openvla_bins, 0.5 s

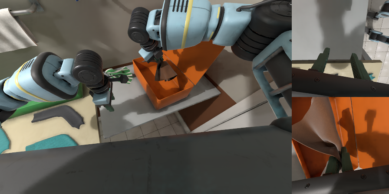R 71 -188 491, 43 16 89, 74 -63 -24, 8. L -156 30 444, 0 53 85, 12 84 -53, 50. Base. Head -6 57. Camera 1309, 0 -54 -84

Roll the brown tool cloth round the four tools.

140 129 157 126 135 146 16 128 128 128 128 128 128 116 128 128 128 128 128
